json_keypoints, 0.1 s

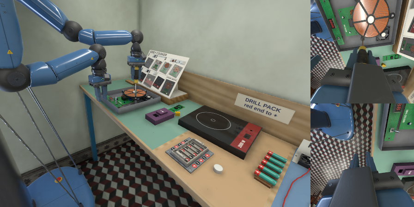R 349 -138 972, 0 0 -100, 99 15 0, 24. L 585 -99 1042, 1 0 -100, 94 -33 0, 30. Base. Camera 80 -840 1295, 61 67 -43, 76 -65 7
{"right": {"points": [348.5, -137.9, 1091.8, 327.3, -141.2, 971.7, 370.8, -134.8, 971.9]}, "left": {"points": [584.4, -99.2, 1162.4, 608.8, -106.9, 1042.5, 561.6, -90.4, 1042.3]}, "base": [0.0, 0.0, 0.000]}

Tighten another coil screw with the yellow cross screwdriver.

{"right": {"points": [349.3, -138.0, 1091.6, 328.1, -141.4, 971.5, 371.6, -135.0, 971.6]}, "left": {"points": [585.3, -98.3, 1159.1, 591.3, -105.7, 1039.0, 578.2, -90.4, 1039.1]}, "base": [0.1, 0.0, 0.000]}
